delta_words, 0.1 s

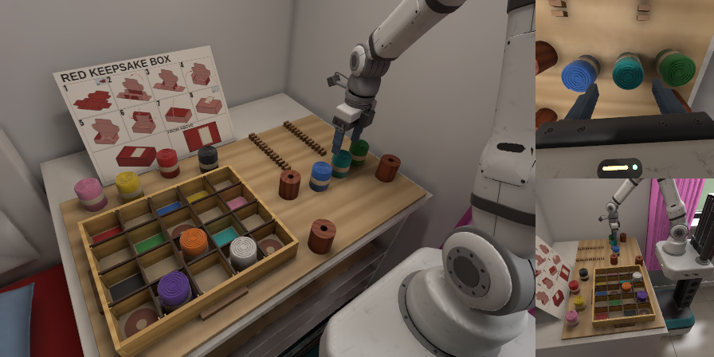R 234 464 648, -1 100 0, 74 1 68, 76. Base. Camera 593, 3 68 73, 100 -5 0

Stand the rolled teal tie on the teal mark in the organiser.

R right 5 down 4 away 6 tipaway 0 B500500500
